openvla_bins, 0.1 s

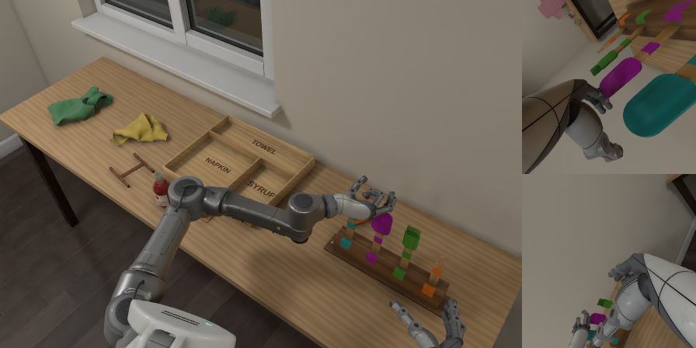R 324 261 941, -10 -66 74, 96 13 25, 104, tips 9 -10 133, 25 112 135, 7 113 135, -11 113 131. L 318 43 1311, 63 -58 52, -78 -52 36, 68, tips 12 -8 134, 25 -93 135, 6 -93 135, -11 -44 71. Base. Camera 1285, -5 -70 -72

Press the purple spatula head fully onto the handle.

128 128 128 128 128 128 255 128 128 128 128 128 128 128 128 128 128 128 128 128 126 126 128 128 128 170 128 128 128 128 128 128 128 128 128 128 128 128 128 128 128
